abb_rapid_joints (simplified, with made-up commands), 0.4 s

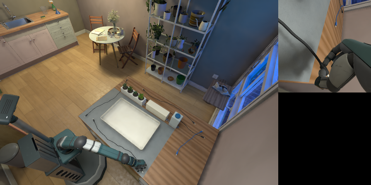R joints 56 43 75 13 -50, 460 -629 873, -19 -54 -82, 95 -32 -1, 5, tips 17 29 106, 19 54 107, 7 44 63. Torso joints 481. Base. Camera 305 -720 2159, 44 46 -77, 74 -67 2
MoveAbsJ [56.3,43.2,74.6,13.2,-49.9], v10, fine, tool0;
g_MoveTo 4.9;
Set_thumb [17.2,28.9,105.9];
Set_index [19.2,53.7,107.4];
Set_middle [6.5,43.9,63.4];
Set_torso [480.6];
Set_base [0.0,0.0,0.0];

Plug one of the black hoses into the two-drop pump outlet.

MoveAbsJ [54.5,29.9,83.1,15.7,-54.3], v300, fine, tool0;
g_MoveTo 0.0;
Set_thumb [17.0,32.7,105.0];
Set_index [20.2,48.3,104.5];
Set_middle [6.5,44.6,63.2];
